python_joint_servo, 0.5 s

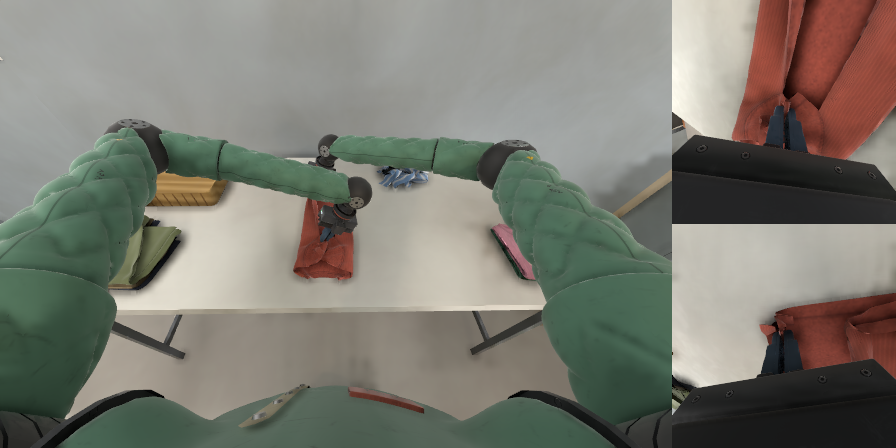R joints 80 21 -96 82 92 -62 59, 850 91 824, 0 34 -94, 0 -94 -34, 4. L joints 86 24 -107 114 82 -100 97, 600 38 837, -4 44 -90, 8 -89 -44, 4. Torso joints 666. Base. Head 0 48. Camera 145 0 1423, 66 0 -75, 0 -100 0
right.servo_j([1.403, 0.360, -1.678, 1.432, 1.608, -1.075, 1.031])
right.gripper.move(0.004)
left.servo_j([1.505, 0.412, -1.870, 1.982, 1.427, -1.750, 1.693])
left.gripper.move(0.004)
torso.move(0.666)
base.move(0.000, 0.000, 0.000)
head.move(0.001, 0.836)

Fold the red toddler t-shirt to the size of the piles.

right.servo_j([1.438, 0.338, -1.717, 1.426, 1.576, -1.146, 1.072])
right.gripper.move(0.034)
left.servo_j([1.488, 0.447, -1.835, 2.011, 1.396, -1.674, 1.686])
left.gripper.move(0.036)
head.move(0.001, 0.835)
